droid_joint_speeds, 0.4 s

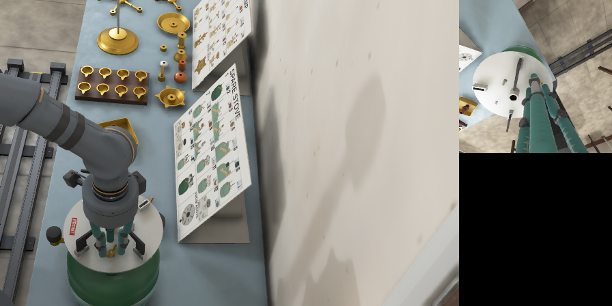R joints 49 -48 21 107 -16 61 -29, 505 -121 296, 1 0 -100, 20 -98 0, 27. Torso joints 832. Camera 568 -783 1391, 13 64 -76, 99 -3 15

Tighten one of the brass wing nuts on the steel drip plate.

[0.10, -0.13, 0.03, -0.06, -0.01, 0.02, -2.16, 0.79, 0.000]
